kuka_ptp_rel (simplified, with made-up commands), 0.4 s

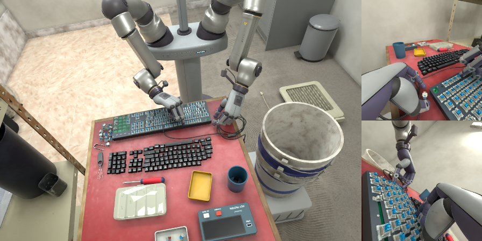R joints -4 54 117 -31 -51 -24, 622 -61 785, 52 26 -82, 53 65 54, 0, tips 24 49 88, 22 52 137, 6 36 98, -11 31 89. L joints 0 52 106 -51 -19 52, 620 91 769, -7 -55 -83, -99 12 0, 10, tips 16 -29 137, 24 -74 138, 5 -36 98, -11 -31 88. Camera 1211 -14 1546, -62 -5 -79, 6 99 -11

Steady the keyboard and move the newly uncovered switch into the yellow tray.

L: PTP_REL {A1 0.25, A2 0.86, A3 -0.34, A4 0.72, A5 -0.39, A6 -1.01}
L: GRIP(9.6)
